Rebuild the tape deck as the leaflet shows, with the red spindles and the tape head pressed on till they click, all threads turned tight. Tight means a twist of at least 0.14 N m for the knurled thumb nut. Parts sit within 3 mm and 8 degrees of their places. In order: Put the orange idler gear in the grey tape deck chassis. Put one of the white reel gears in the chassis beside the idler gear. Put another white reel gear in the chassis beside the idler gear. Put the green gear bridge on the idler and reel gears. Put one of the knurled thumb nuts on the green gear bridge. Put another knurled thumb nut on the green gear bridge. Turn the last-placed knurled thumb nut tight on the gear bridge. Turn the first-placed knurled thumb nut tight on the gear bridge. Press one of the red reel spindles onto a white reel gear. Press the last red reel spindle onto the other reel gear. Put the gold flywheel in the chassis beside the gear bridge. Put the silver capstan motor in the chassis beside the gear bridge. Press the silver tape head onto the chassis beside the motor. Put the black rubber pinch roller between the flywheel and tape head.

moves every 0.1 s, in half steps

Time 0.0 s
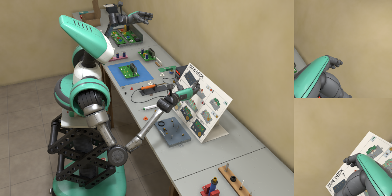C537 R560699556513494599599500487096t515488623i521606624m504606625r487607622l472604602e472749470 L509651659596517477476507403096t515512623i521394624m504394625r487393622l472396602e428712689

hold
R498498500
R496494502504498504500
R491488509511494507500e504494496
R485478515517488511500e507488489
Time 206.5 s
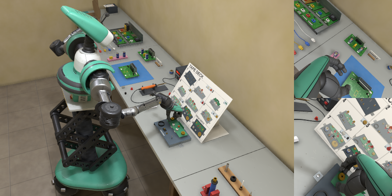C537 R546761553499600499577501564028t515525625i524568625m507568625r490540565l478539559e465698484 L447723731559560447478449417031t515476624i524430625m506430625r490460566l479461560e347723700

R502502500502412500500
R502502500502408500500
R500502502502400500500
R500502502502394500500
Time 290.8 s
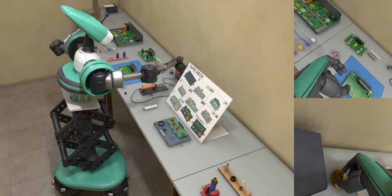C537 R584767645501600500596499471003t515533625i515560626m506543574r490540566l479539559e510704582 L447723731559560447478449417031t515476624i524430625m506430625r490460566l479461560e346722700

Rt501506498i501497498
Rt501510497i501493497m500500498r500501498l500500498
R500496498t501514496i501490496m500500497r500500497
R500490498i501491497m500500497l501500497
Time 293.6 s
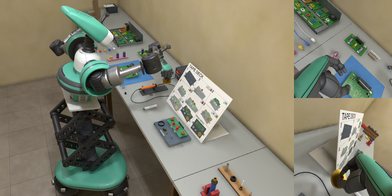C537 R541737624507600499558495419001t515535624i516559625m507545563r490543556l478542551e513674560 L447723731559560447478449417031t515476624i524430625m506430625r490460566l479461560e347722700

R481500381502504504500e483456395
R489506378500496504500e483486381
R497506378499488506500e477500376
R503508379498480504500
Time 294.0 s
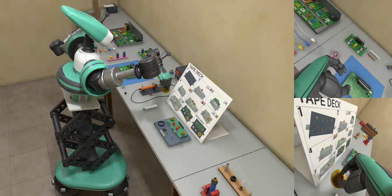C537 R538738597504600500559498419001t515535624i516559625m507545563r490543556l478542551e509669536 L447723731559560447478449417031t515476624i524430625m506430625r490460566l479461560e346722700

R508508383498472504500
R508506385498468504500
R508504391498464502500
R505502399500460502500
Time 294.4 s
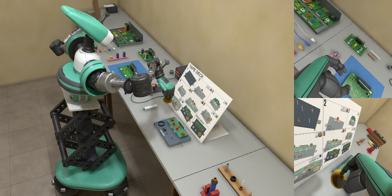C537 R540739573502600500575499434001t515536624i516559625m507545563r490543556l478542551e498677508 L447723731559560447478449417031t515476624i524430625m506430625r490460566l479461560e347722700

R504502407500460502500e410602388
R504502411500460500500e399612409
R504502413498460500500e395604429
R503498419498460500500e393592447
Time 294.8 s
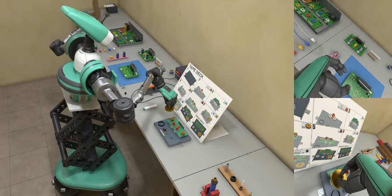C537 R541740555501600501591499459001t515536624i516559625m507545563r490543556l478542551e477699489 L447723731559560447478449417031t515476624i524430625m506430625r490460566l479461560e347722700

R501500422500460500500e394578465
R501500426500460500500e400570477
R504500427500458500500
R504500431500458500500
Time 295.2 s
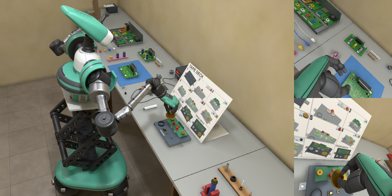C537 R541740539501600501599499486001t515536624i516559625m507545563r490543556l478542551e457713483 L447723731559560447478449417031t515476624i524430625m506430625r490460566l479461560e346722700

R502504432500460500500
R502506434500460498500
R504514437498460498500e458528506
R503522442498458500500e470524507
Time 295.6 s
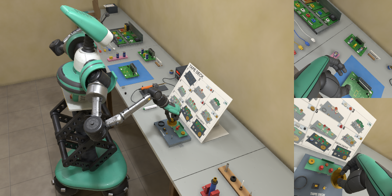C537 R542742525501600501599499514001t515536624i516559625m507545563r490543556l478542551e446720484 L447723731559560447478449417031t515476624i524430625m506430625r490460566l479461560e346722700

R502534454500458500500e478518506
R503544464500462498500e480512504
R500552480498476498500e486508503
R499546492498490500500e490506503
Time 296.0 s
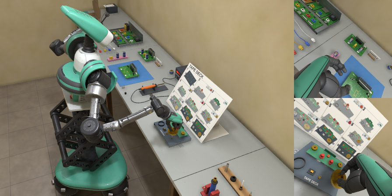C537 R543750518501600501592499538001t515536624i516559625m507545563r490543556l478542551e442723485 L447723731559560447478449417031t515476624i524430625m506430625r490460566l479461560e346722700

R498528500
R500510500
hold
hold
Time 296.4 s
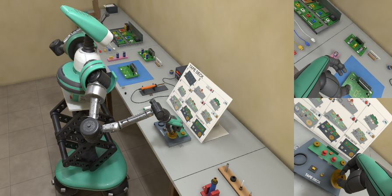C537 R542754517501600500592499539001t515536624i516559625m507545563r490543556l478542551e441723485 L447723731559560447478449417031t515476624i524430625m506430625r490460566l479461560e346722700

hold
hold
R500496502
hold
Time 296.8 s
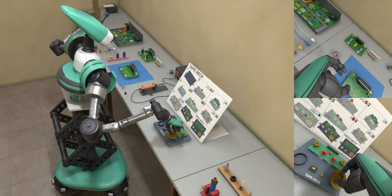C537 R543754517501600500592499539001t515536624i516559625m507545563r490543556l478542551e441723485 L447723731559560447478449417031t515476624i524430625m506430625r490460566l479461560e346722700

hold
hold
R498500500
R498504500t501510497i502489496r500501499
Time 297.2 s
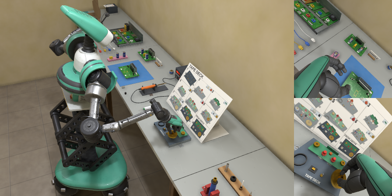C537 R543754518501600500592499539001t515536624i516559625m507545563r490543556l478542551e441723485 L447723731559560447478449417031t515476624i524430625m506430625r490460566l479461560e346722700

R498506500500498500500
R500506500
R500506500
R500506500
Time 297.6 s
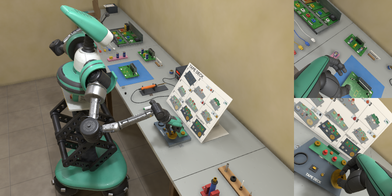C537 R542756518501600500592499540001t515535624i516558625m507545563r490543556l478542551e441723485 L447723731559560447478449417031t515476624i524430625m506430625r490460566l479461560e346722700

hold
hold
hold
R500504500
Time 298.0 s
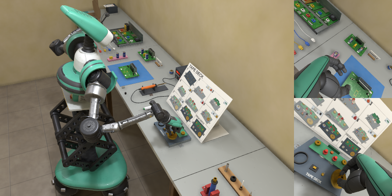C537 R542756518501600500592499540001t515535624i516558625m507545563r490543556l478542551e441723485 L447723731559560447478449417031t515476624i524430625m506430625r490460566l479461560e346722700

R500512500
R500518500
R500518500
R500518500
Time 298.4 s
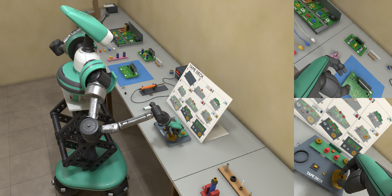C537 R542760518501600500592499540001t515535624i516558625m507545563r490543556l478542551e440723485 L447723731559560447478449417031t515476624i524430625m506430625r490460566l479461560e346722700

R500516500e496508502
R500512500
R502508500
hold
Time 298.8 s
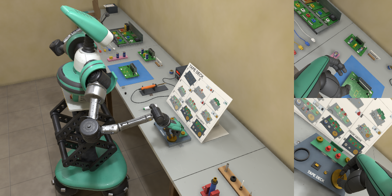C537 R542762518501600500592499540001t515535624i516558625m507545563r490543556l478542551e440724485 L447723731559560447478449417031t515476624i524430625m506430625r490460566l479461560e347722700

hold
hold
Rt501508498i501493498 L521502492502502498500t500503500i500497500m500497500
R500498500t500503499i500498499 L545506486506506497500t500506500i500494500m500494500
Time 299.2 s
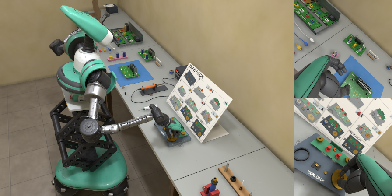C537 R542762518501600500592499540002t515535624i516558625m507545563r490543556l478542551e440724485 L450723730559560447476450417034t515478624i524428625m506428625r490460566l479461560e347722700

Rt500499500i500501500 L570510478512508495500e523486530
R500494500t500499500i500501500 L588514472516512495500
R500476500t500498500i500502500 L600514469520514494500
R500456500502502500500t500498500i500502500 L605516467524516494500
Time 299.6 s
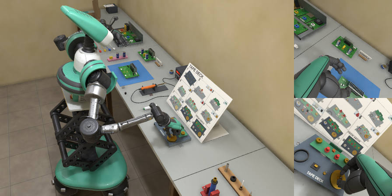C537 R542759518501600500592499540005t515533624i516560625m507545563r490543556l478542551e440723485 L468726725556565449467460414043t515482624i524424625m506424625r490460566l479461560e353716708

R500440500506506499500t500494500i499505500m500500502r500499501l500499501e508502501 L609514466526518494500
R500434500510512501500t500495500r500499502l500500503 L609514466528520496500
R500440500516520503500i499504500m500499507r500498506l500499504 L607514466532522497500
R498454500522526502500m500499504r500499504l501497504 L605516467532522499500
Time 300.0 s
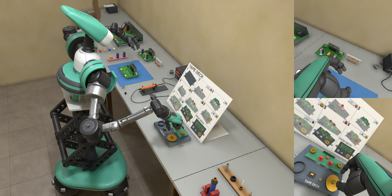C537 R542748518501600507595497532012t515528624i515565625m507544565r490542558l478541554e441723485 L487729719552572453456476414043t515482624i524424625m506424625r490460566l479461560e367703720

R496462502524530504500m499499507r500498507l501498505 L602512469532524501500
R496464502525530506500i500501500m499500505e496512504 L598512469532524503500
R495468507525530506500m500500505 L596510471533524505500
R495472509525530508500r500500502l500500502 L594512472531522507500e611438508
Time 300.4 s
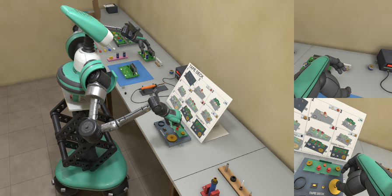C537 R541740520501596526600497508013t515527624i515567625m506543573r490540565l479539559e440725486 L510733712541584464440495420043t515482624i524424625m506424625r490460566l479461560e388691727

R493474511525528510500m500500502 L592510472531524507500e614440496
R491476513525528510500 L592510472531524509500
R489482515525528512500 L592512474531524511500
R489478517525526512500 L596508473529524511500
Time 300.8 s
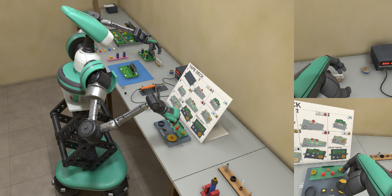C537 R540735523501590543599505488013t515527624i515567625m506543574r490540566l478539560e439726486 L528736707529593476427505432043t515482624i524424625m506424625r490460566l479461560e411680725

R487482517523526514500 L596510471527524512500
R487484517524526516500 L596514469527524514500
R488484519524526516500e502504502 L598524471527524516500e613492442
R488482519526524516500e504506504 L596536471526524516500e611506434
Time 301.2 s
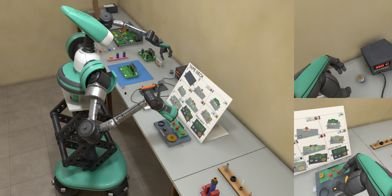C537 R537731528501582558594518472013t515527624i515567625m506543574r490540566l478539560e439726486 L547740701515598490415507447043t515482624i524424625m506424625r490460566l479461560e435677716

R488482519526522518500e506504501 L578554477524522516500e595524437
R488480519526522520500 L557568481519520514500e576536447
R486480523524522520500 L531568491515514511500
R486478525524522520500 L516554497511510507500
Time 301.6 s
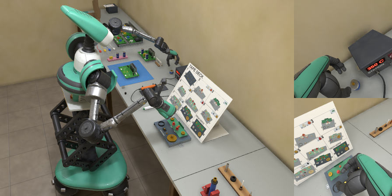C537 R534727532501570571585537462013t515527624i515567625m506543574r490540566l478539560e440726486 L557754698505600500409504459043t515482624i524424625m506424625r490460566l479461560e451683705

R482478526524520522500 L504532500
R484476526522516520500e514500499
R489482517513510513500
L498500502500500500500
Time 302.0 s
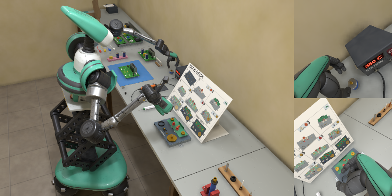C537 R532723537502561579576551459013t515527624i515567625m506543574r490540566l478539560e442726486 L557756698504600502408504460043t515482624i524424625m506424625r490460566l479461560e452685704

hold
hold
L500500498
Le498512504
Le497528510
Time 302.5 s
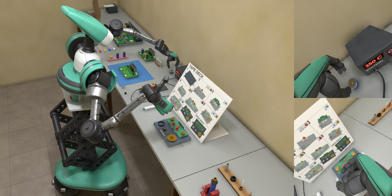C537 R532723537501561579576551460013t515527624i515567625m506543574r490540566l478539560e442726486 L557756698504600502408504461043t515482624i524424625m506424625r490460566l479461560e452686704

L500500500e493542515
Le493546515
L500500498e493544511
Le495544509
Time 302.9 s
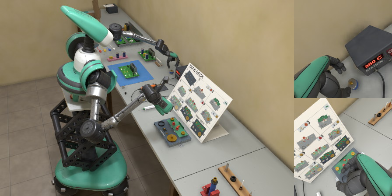C537 R532723537501561579576551460013t515527624i515567625m506543574r490540566l478539560e442726486 L557756698504600502408504461043t515482624i524424625m506424625r490460566l479461560e451695707

Le494536505
hold
hold
hold
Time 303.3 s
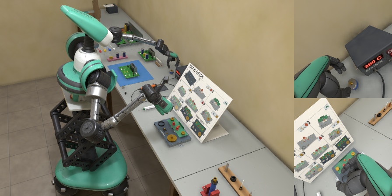C537 R532723537501561579576551460013t515527624i515567625m506543574r490540566l478539560e442726486 L557756698504600502408504461043t515482624i524424625m506424625r490460566l479461560e450699707

hold
L500500500
L498508500
L496528498
L496546496
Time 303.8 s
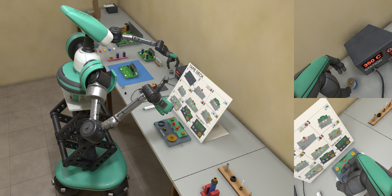C537 R532723537501561579576551460013t515527624i515567625m506543574r490540566l478539560e442726486 L557759698504600502408504460043t515482624i524424625m506424625r490460566l479461560e450700707

L495552494
L496544496
L498534498
L500522500
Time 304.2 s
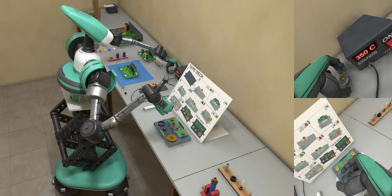C537 R532723537501561579576551460013t515527624i515567625m506543574r490540566l478539560e442726486 L556767698504600502408504460043t515482624i524424625m506424625r490460566l479461560e450705707

L500514500
L500508500
Lt501500501
hold
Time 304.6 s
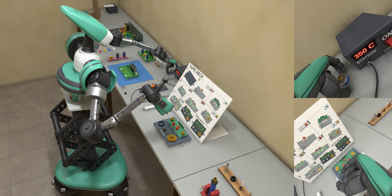C537 R532723537501561579576551460013t515527624i515567625m506543574r490540566l478539560e442726486 L557769698504600502408504460043t514482624i524424625m506424625r490460566l479461560e451705706

Lt501501501
L498510500
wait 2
L498496500t501495500i500505500m500505500
L498486502
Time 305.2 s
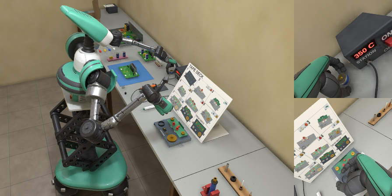C537 R532723537501561579576551460013t515527624i515567625m506543574r490540566l478539560e442726486 L556769698503600501408503460041t515481625i524425625m506425625r490460566l479461560e450705707

L500484502t500495500i500505500m500505500
Lt500496500i500505500m500505500
Lt500496500i500505500m500505500
L500498500t500496500i500505500m500505500
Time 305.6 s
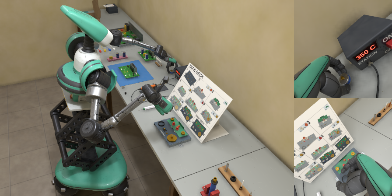C537 R532723537501561579576551460013t515527624i515567625m506543574r490540566l478539560e442726486 L556767698504600502408504460028t515475625i524432625m506432626r490460566l479461560e450704707

Lt500498500i500505500m500501500
Li500501500m500501500
Lt500493498i499502499m500503498r500500499l500500499
Lt501488497i499504499m500506498r500500497l500500497
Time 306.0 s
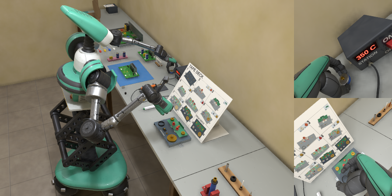C537 R532723537501561579576551460013t515527624i515567625m506543574r490540566l478539560e442726486 L556767698504600502408504460026t515475625i524433625m506432625r490460566l479461559e450704707

Lt501487497i499505499
L500498500i499506498m500506498r500500497
L500494500r500500497l501499498
L500486500m500507498l501499498
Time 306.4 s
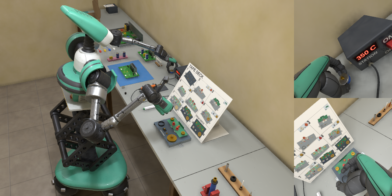C537 R532723537501561579576551460013t515527624i515567625m506543574r490540566l478539560e442726486 L556766698504600502408504460025t515474624i523434625m506433625r490460562l479460556e450704707

L500474500t501488497r500500497l501499498
L500462500r500500497l500500498
L500448500t501487497l500500498e500472504
L500436500r500499497l500500498e497466506
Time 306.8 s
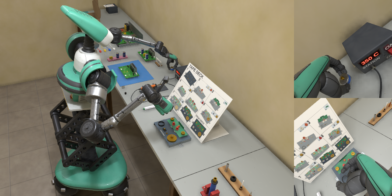C537 R532723537501561579576551460013t515527624i515567625m506543574r490540566l478539560e442726486 L556758698504600502408504461025t515474624i523434625m506433625r490460559l479460553e450701708

L500420500i500506499l500499498e496464504
L500410500e496464502
L500404500e498460500
L498418500r499499499l500499499
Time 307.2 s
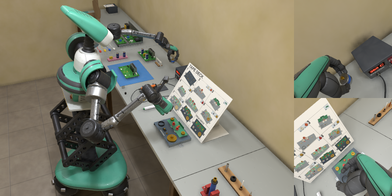C537 R532723537501561579576551460013t515527624i515567625m506543574r490540566l478539560e442726486 L556740698504600502408504461025t515474624i524434625m507433626r490459557l478459552e449693709

L500448500
hold
L500498500r500498499
hold
L498498498
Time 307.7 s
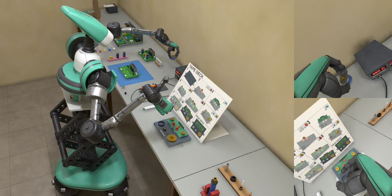C537 R532723537501561579576551460013t515527624i515567625m506543574r490540566l478539560e442726486 L556735698504600502408504461025t515474624i524434625m507433626r490457556l478458551e449691708

L488492495
L473486488
L450490474
L426500462
